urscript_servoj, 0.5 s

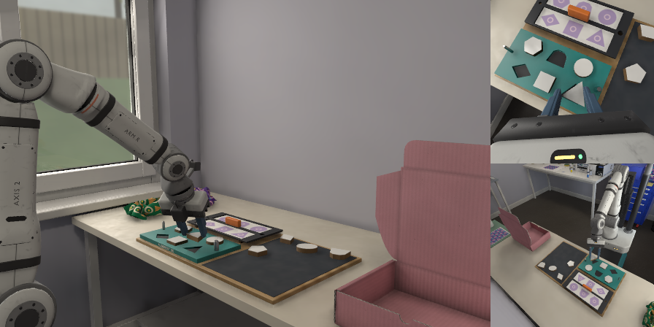R joints 1 0 126 23 28 -41, 521 33 71, 46 17 -87, 37 -93 1, 42. Torso joints 226. Camera -224 -756 417, 76 63 -16, 64 -77 -1
servoj([0.0178, 0.0036, 2.2060, 0.4050, 0.4836, -0.7215])
rq_move(157)
set_torso([0.226])

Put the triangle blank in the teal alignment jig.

servoj([-0.0110, 0.0162, 2.2398, 0.4286, 0.4368, -0.7381])
rq_move(167)
